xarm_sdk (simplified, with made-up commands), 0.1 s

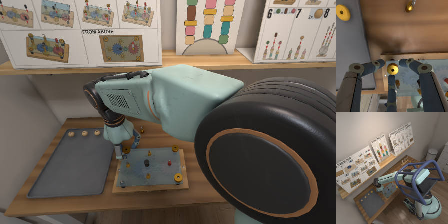R 417 344 60, 0 -2 -100, -53 -85 1, 39, tips 0 -27 146, 24 14 147, -24 14 147. Base. Head -3 42. Camera 105 206 518, 74 -4 -67, -5 -100 0
arm.set_servo_cartesian([416.6, 344.4, 60.1, 179.4, -0.7, -31.9])
arm.set_gripper_position(233)
arm.move_thumb(0.0, -26.9, 146.0)
arm.move_index(23.8, 13.9, 147.0)
arm.move_middle(-24.4, 13.8, 146.5)
base.move(0.0, 0.0, 0.0)
head.move(-2.9, 42.0)

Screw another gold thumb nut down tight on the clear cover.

arm.set_servo_cartesian([415.6, 343.2, 60.5, 180.0, -0.4, -19.4])
arm.set_gripper_position(234)
arm.move_thumb(0.0, -27.9, 147.0)
arm.move_index(23.7, 14.0, 146.9)
arm.move_middle(-24.2, 13.6, 146.5)
base.move(-0.2, -0.1, 0.0)
